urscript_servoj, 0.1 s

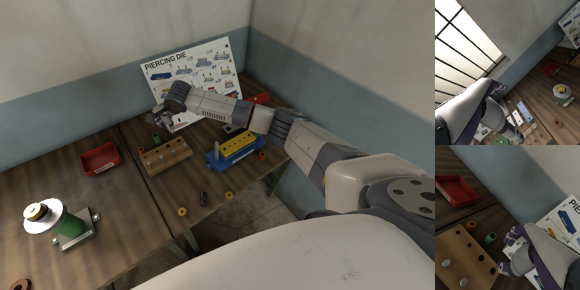R joints 57 22 -65 78 43 -60 26, 660 -52 955, 0 0 -100, 90 43 0, 43, tips 15 17 125, 24 75 125, 6 76 125, -10 40 66, -22 39 59. L joints -1 87 58 103 92 -110 11, 358 514 1380, 0 0 -100, -100 0 0, 96, tips 15 12 123, 21 -106 124, 4 -106 125, -13 -107 122, -28 -104 102. Torso joints 809. Base. Head -24 53. Camera 118 -30 1512, 55 -24 -80, -41 -91 0
servoj([0.9944, 0.3850, -1.1281, 1.3568, 0.7427, -1.0427, 0.4544]) # right
rq_move(140) # right
set_thumb([0.015, 0.017, 0.125]) # right
set_index([0.024, 0.075, 0.125]) # right
set_middle([0.006, 0.076, 0.125]) # right
set_ring([-0.010, 0.040, 0.066]) # right
set_little([-0.022, 0.039, 0.059]) # right
servoj([-0.0133, 1.5158, 1.0075, 1.7932, 1.6046, -1.9206, 0.1854]) # left
rq_move(0) # left
set_thumb([0.015, 0.012, 0.123]) # left
set_index([0.021, -0.106, 0.124]) # left
set_middle([0.004, -0.106, 0.125]) # left
set_ring([-0.013, -0.107, 0.122]) # left
set_little([-0.028, -0.104, 0.102]) # left
set_torso([0.809])
set_base([0.000, 0.000, 0.0000])
set_head([-0.4200, 0.9295])

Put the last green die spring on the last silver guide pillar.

servoj([1.0234, 0.2441, -1.1464, 1.1626, 0.7796, -0.9714, 0.3361]) # right
set_thumb([0.015, 0.018, 0.124]) # right
set_little([-0.021, 0.039, 0.059]) # right
servoj([-0.0125, 1.5148, 1.0082, 1.7938, 1.6052, -1.9210, 0.1863]) # left
